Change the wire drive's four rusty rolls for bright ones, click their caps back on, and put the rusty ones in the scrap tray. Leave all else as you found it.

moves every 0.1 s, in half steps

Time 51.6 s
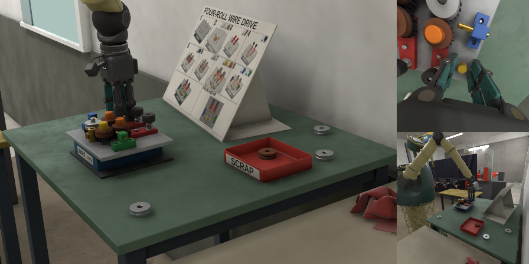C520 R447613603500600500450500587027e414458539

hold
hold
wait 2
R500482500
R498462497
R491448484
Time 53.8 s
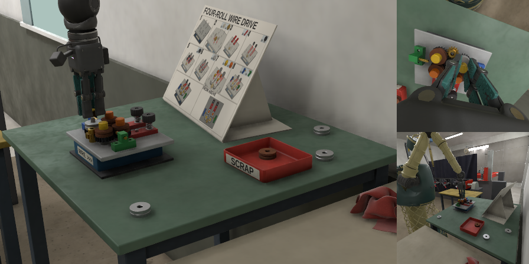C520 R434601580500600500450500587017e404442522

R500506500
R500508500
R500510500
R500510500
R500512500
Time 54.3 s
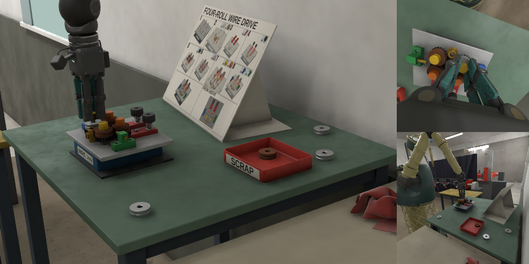C520 R434602580500600500450500587017e405443524

R500512500
R500512500
R500512500
hold
hold
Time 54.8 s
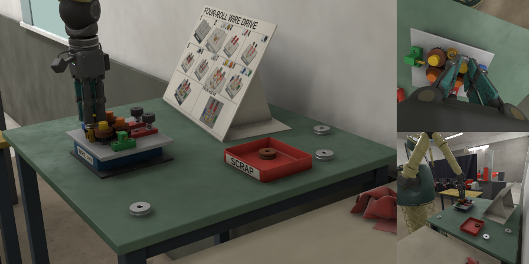C520 R434604580500600500450500587017e405444525

R500504500
R500498500
R500496500
hold
hold
R500500500
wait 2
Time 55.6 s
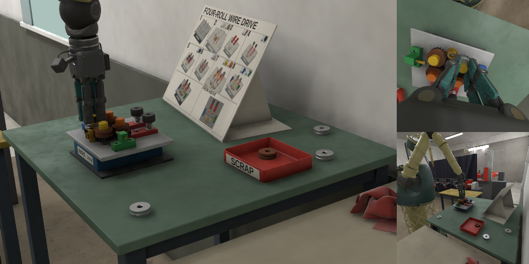C520 R434604580500600500450500587017e405444524

hold
R500500500500500500516
hold
hold
hold
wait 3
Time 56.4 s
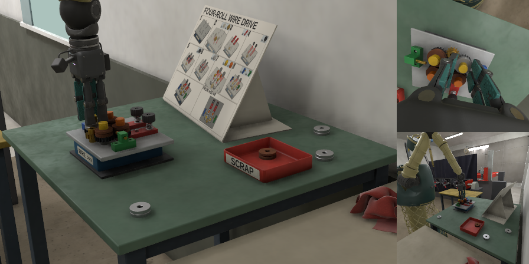C520 R434604580500600500450500587033e405444524

hold
R499494498
R500480500
R501466502
R501456502
R507460505
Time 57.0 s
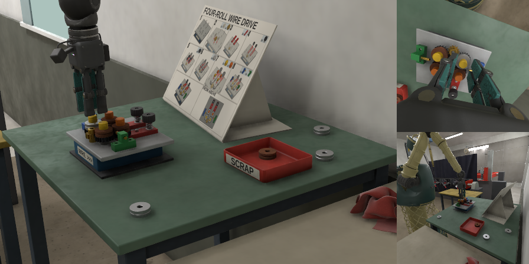C520 R434598580500600500450500587033e403440520

R521476513
R536494523
R546512527
R546520527
R531522517
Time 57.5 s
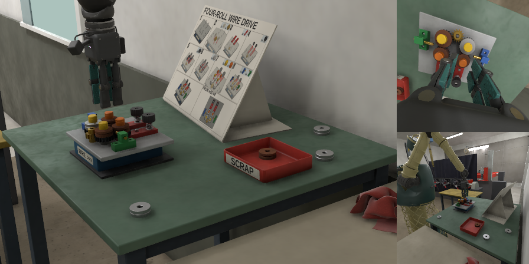C520 R444597586500600500450500587033e409443522

R517516509
R506508503
hold
hold
hold
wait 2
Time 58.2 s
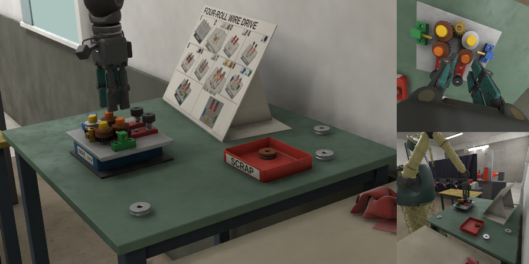C520 R446599587500600500450500587033e411445524

R497500499
hold
hold
hold
R498506501
R498514501
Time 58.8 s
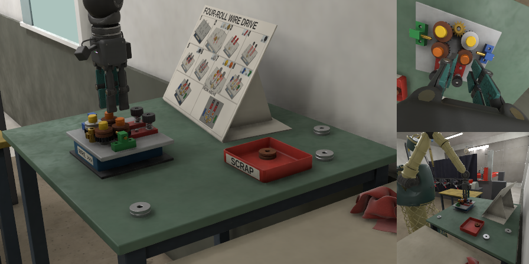C520 R446600587500600500450500587033e411445525

R499518503
R501518502
R500514500
R499508498
hold
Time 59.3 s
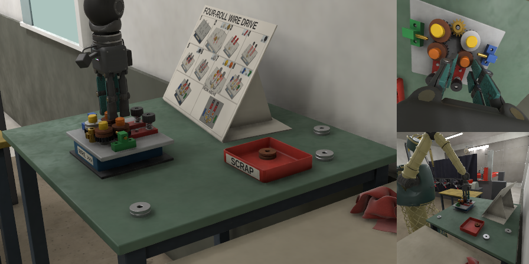C520 R446604587500600500450500587033e412447527

hold
R500500500500500500480
hold
hold
hold
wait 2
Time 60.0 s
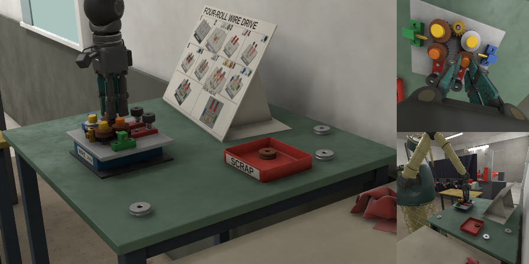C520 R446604587500600500450500587019e412447527

R498486501
R499472503
R500460507
R501464513
R503486533
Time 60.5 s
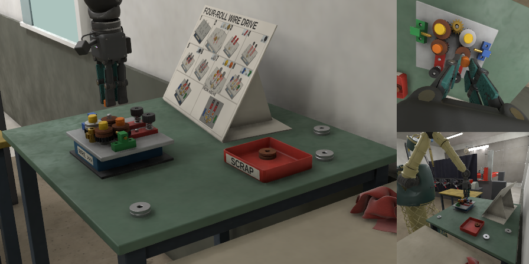C520 R446597590500600500450500587019e410444524

R507508552
R509526562
R508536560
R504546539
R500550516
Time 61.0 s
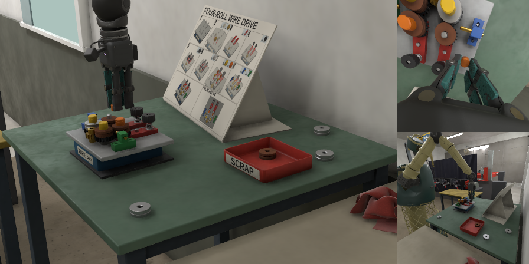C520 R447606603500600499450501587019e412454535

R500544504
R500532500
R499520498
R499512498
hold
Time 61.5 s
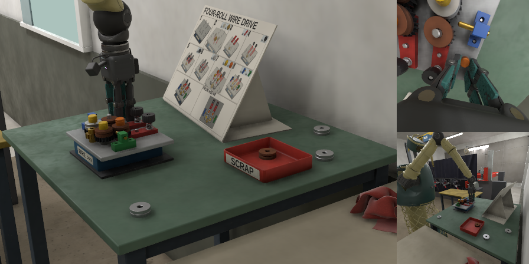C520 R447613603500600500450500587019e414458539

R500500500500500500514
R498498501500500500511
hold
hold
R500500500
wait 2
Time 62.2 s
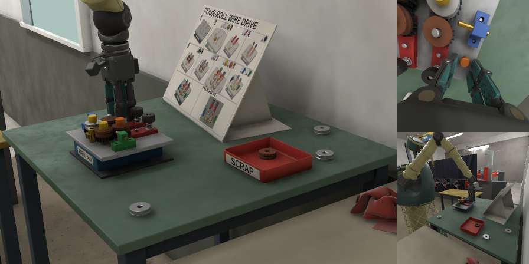C520 R447612603500600500450500587030e414458539

R500486500
R500470500500500500514
R499454498
R498446497
R499446494
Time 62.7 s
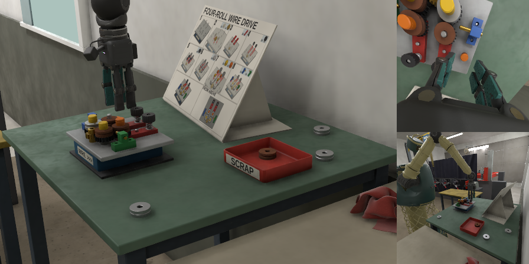C520 R447602603500600500450500587044e412453535

R496454486
R491468468
R485484446500500500500
R481498435
R482506437
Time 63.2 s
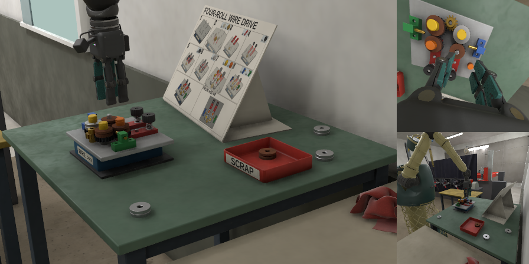C520 R444597591500600500450500587044e408445526

R487514454
R492516475
R497512490
R498504497
hold
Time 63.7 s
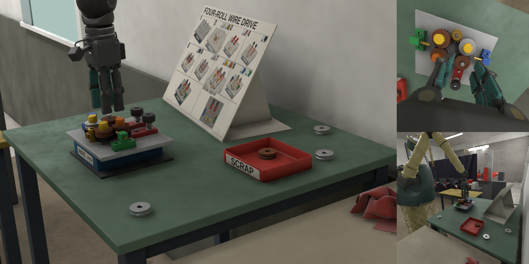C520 R442599586500600500450500587044e408444524

hold
R500510500
R500522500
R500526500
R500524500
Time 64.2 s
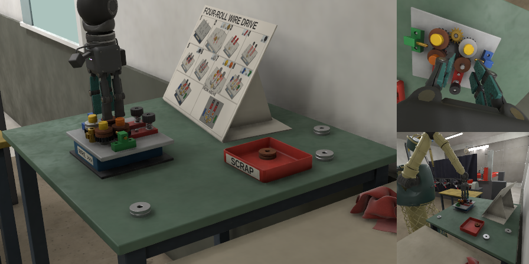C520 R443604586500600500450500587044e410446526

R499518498
R500510500
hold
R500500500
R500500500500500500486
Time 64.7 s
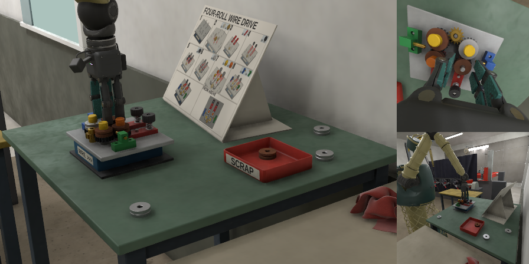C520 R443606585500600500450500587044e411447527

hold
hold
hold
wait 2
R500484500
R500466500
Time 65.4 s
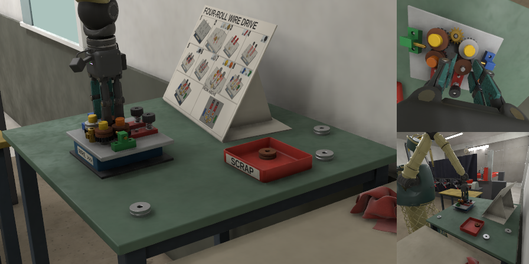C520 R443605585500600500450500587036e410447527

R499452498
R503448498
R518456494
R535470489
R548484483
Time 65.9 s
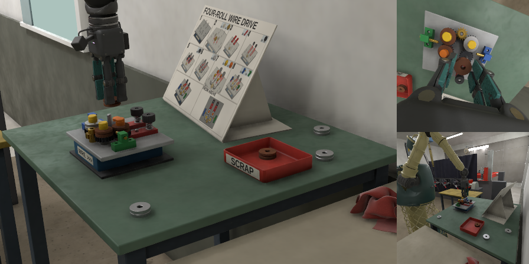C520 R446593584500600500450500587036e409441519

R555496479
R571508475
R587514470
R599518468
R604520465
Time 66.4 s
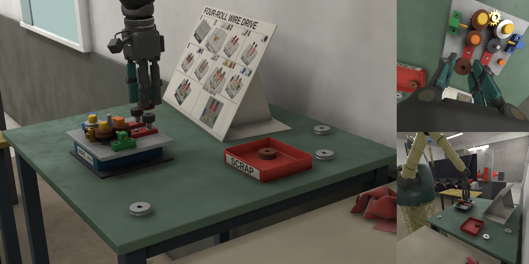C520 R465595578499600500450500587036e424444515

R603520463
R603520463
R604520465
R606520464
R605520462499502498500
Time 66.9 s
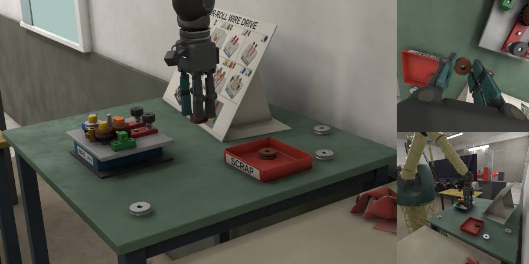C520 R493600568499600500450499586036e444451510

R604520465
R603520466e568536474
R603520466
R592518467
R577516473
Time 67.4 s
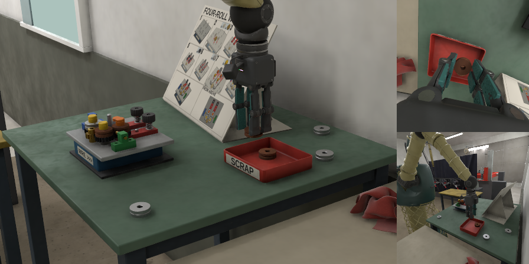C520 R524607558499600500451500587036e463461503

R566518478
R556524481
R539528487
R521526492
R506514499
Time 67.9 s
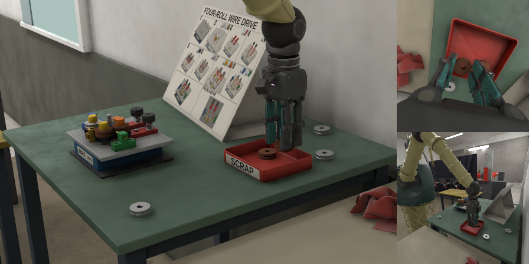C520 R537613553499600500451500587036e472469501

hold
R498498501
hold
R500502500
R498514501
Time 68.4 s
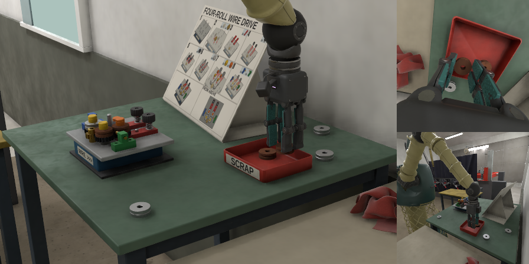C520 R538615553500600500451500587036e472470502

R498526501
R500532500
R500530500
R499520498
R498508501
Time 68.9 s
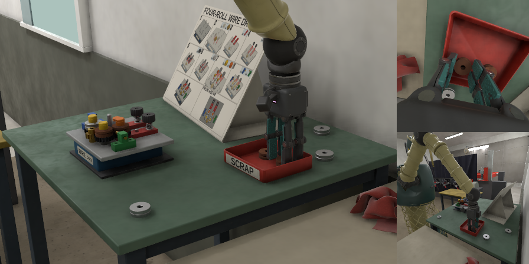C520 R538622553500600500451500587036e475475504

R498500501
R498500501500500500514
R500500500500500500507
hold
hold
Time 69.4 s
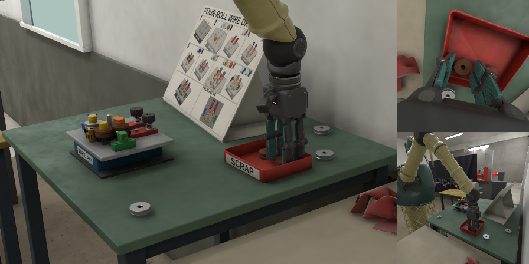C520 R538623553500600500451500587044e475475504

hold
hold
R500482500
R503466501500500500506
R517462509
R537470516
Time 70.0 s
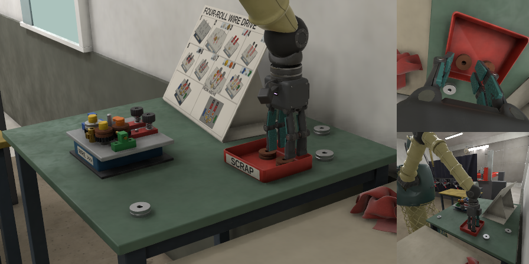C520 R539618553500600500451500587049e474472503

R562488526
R579502532
R578512531500498500500
R568516525
R546520519
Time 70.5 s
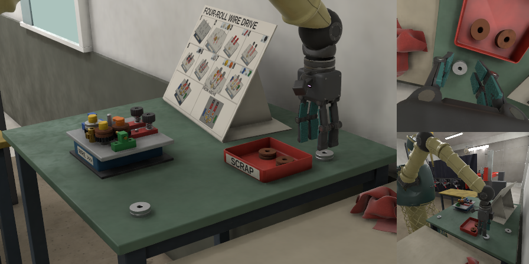C520 R558617561499600500450500586050e481486506

R526520513501500497500
R510514506
hold
hold
hold
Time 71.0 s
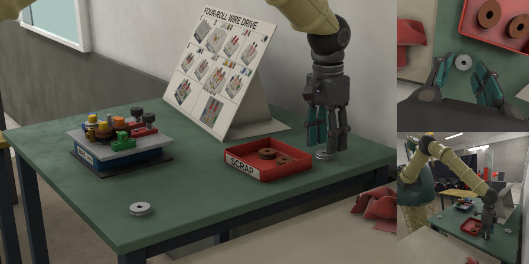C520 R562620563500600500450500586050e483490507

R495502499
R491506496
R491508496
R495510499
R498510501
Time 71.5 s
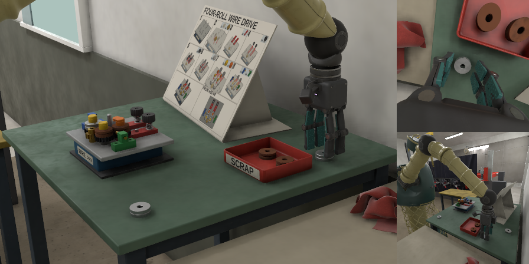C520 R560622562500600500450500587050e483490508

R500508500
hold
hold
R498498501500500500481
hold
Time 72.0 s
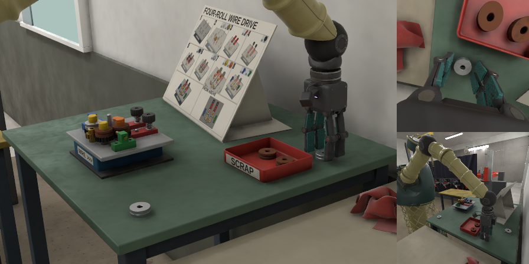C520 R560623562500600500450500586045e483491508

hold
hold
hold
R500500500500500500493
R500500500500500500504
hold
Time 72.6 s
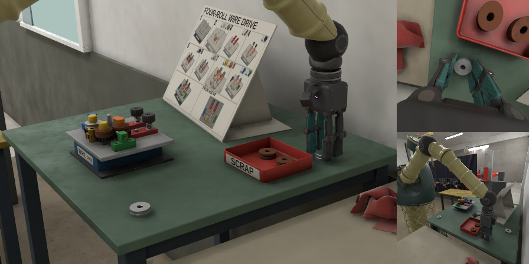C520 R561623562500600500450500586037e484491508

hold
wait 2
R498484501
R494468501
R477456504
R460454507
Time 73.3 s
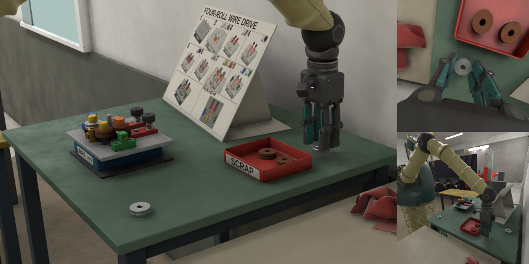C520 R558617563500600500450500587037e481487507

R446460511
R438472513
R426478516
R413478518
R403474520
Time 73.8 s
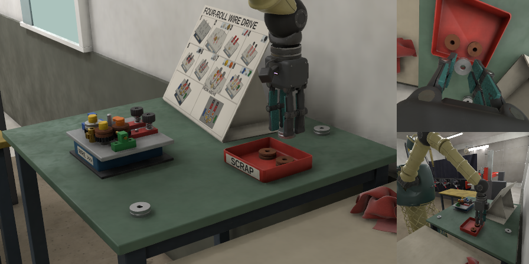C520 R538610567500600500450500587037e470473509

R395474522
R395476522
R397476521
R397476521e441456507
R395474522
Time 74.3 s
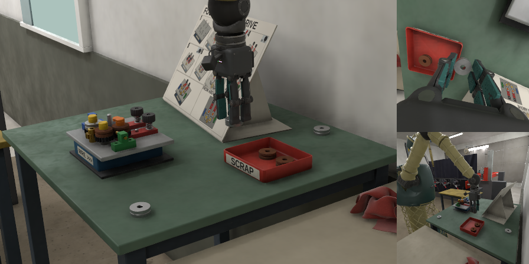C520 R509604572501600500450500587037e454459513

R395476522
R395476522
R395476522
R397476521
R395476522
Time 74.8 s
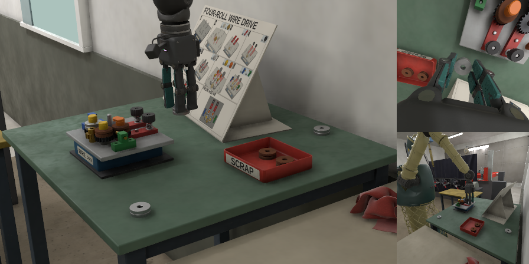C520 R484598577501600500450500587037e434449516

R395474522
R395476522
R398476520
R413480518
R427484515
